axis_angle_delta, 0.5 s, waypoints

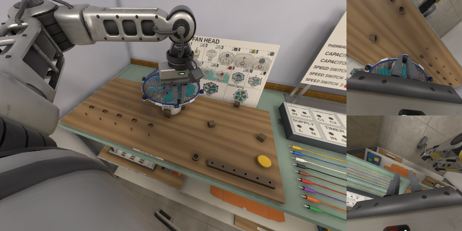R 209 -365 263, 1 -1 -100, -76 65 -1, 25. L 402 206 197, 1 0 -100, -66 75 -1, 12. Base. Head 32 47. Camera 107 43 477, 58 36 -73, 53 -85 0

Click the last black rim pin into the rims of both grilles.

right position: 0.0 0.0 0.0; rotation: -0.42 0.90 0.09 0.1
left position: 0.1 0.7 -0.4; rotation: 0.96 0.22 0.14 0.3; gripper: 0.0
base: 0.0 0.0 0.0
